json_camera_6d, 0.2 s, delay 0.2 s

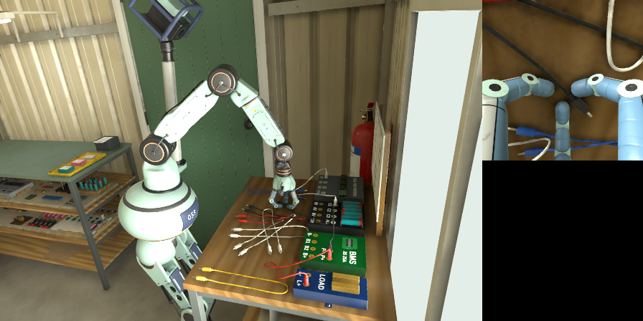R 182 191 1336, 8 92 39, -70 -22 67, 24, tips 0 -20 133, 17 10 133, -17 10 133. Base. Camera 711, -9 -92 -39
{"arm": {"position": [0.182, 0.191, 1.336], "rotation": [-0.705, 0.331, -0.627, -0.704, -0.223, 0.674], "gripper": 0.024, "thumb": [0.000, -0.020, 0.133], "index": [0.017, 0.010, 0.133], "middle": [-0.017, 0.010, 0.133]}, "base": [0.000, 0.000, 0.000]}

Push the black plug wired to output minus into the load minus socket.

{"arm": {"position": [0.182, 0.193, 1.337], "rotation": [-0.705, 0.332, -0.626, -0.704, -0.221, 0.675], "gripper": 0.014, "thumb": [0.000, -0.014, 0.133], "index": [0.013, 0.007, 0.133], "middle": [-0.013, 0.008, 0.133]}, "base": [0.000, 0.000, 0.000]}
